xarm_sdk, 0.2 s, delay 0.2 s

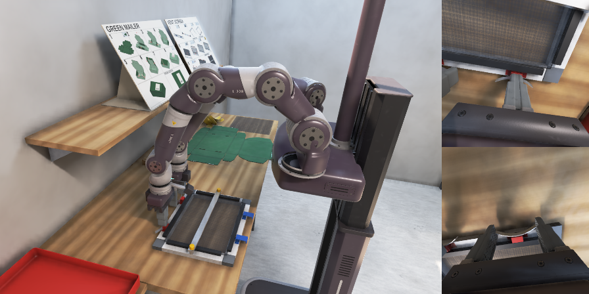R 470 107 29, 1 1 -100, 0 -100 -1, 71. L 459 257 37, -1 0 -100, 0 100 0, 0. Base. Camera 110 945 681, 21 -87 -44, -97 -26 4
right.set_servo_cartesian([470.0, 107.0, 29.3, -179.6, -0.5, 0.1])
right.set_gripper_position(639)
left.set_servo_cartesian([459.3, 257.5, 37.2, 179.9, -0.4, -179.9])
left.set_gripper_position(0)
base.move(0.0, 0.0, 0.0)

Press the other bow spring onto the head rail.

right.set_servo_cartesian([470.5, 106.9, 34.3, -179.8, -0.2, 0.1])
right.set_gripper_position(550)
left.set_servo_cartesian([458.9, 257.8, 31.1, 179.9, -0.4, -180.0])
base.move(0.0, -0.1, 0.0)
